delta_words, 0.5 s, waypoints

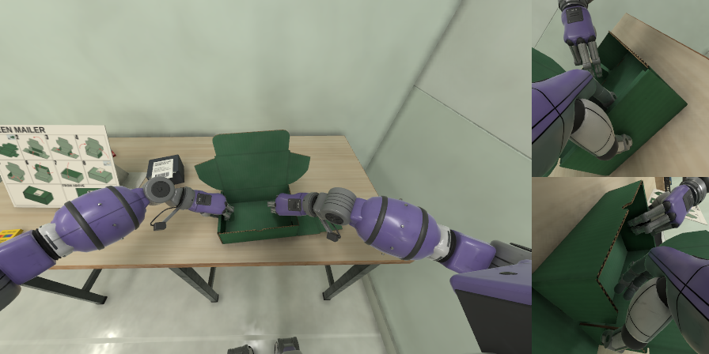R 64 512 348, -2 77 63, -100 -1 -2, 50, tips 15 12 124, 23 77 125, 6 76 125, -10 41 64. L -145 529 317, 15 96 24, -99 16 -1, 5, tips 14 -35 123, 23 -55 124, 6 -54 124, -10 -44 55. Base. Camera 572, 0 73 69, 100 0 0

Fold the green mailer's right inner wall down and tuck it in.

R right 22 up 46 near 1 tipnear 19 ccw 4 tipleft 6 close 4t500504501i500501500m500501500r500500501 L right 1 down 12 tipnear 1 close 5t502483494i499503498m500505497r500501501 B500500500
